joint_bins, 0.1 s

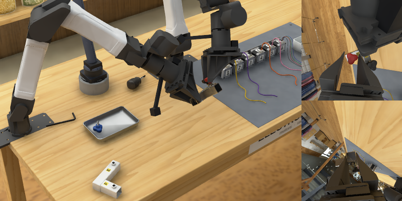R joints 60 19 108 -1 91 -59, 353 134 98, 42 70 -58, -69 -18 -70, 25. L joints 6 -20 125 40 73 73, 350 181 154, 51 -34 -79, -71 35 -61, 40. Camera 1216 -700 986, -63 49 -60, 60 80 2

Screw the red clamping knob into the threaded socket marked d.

128 128 128 128 128 128 50 127 114 147 109 126 155 135
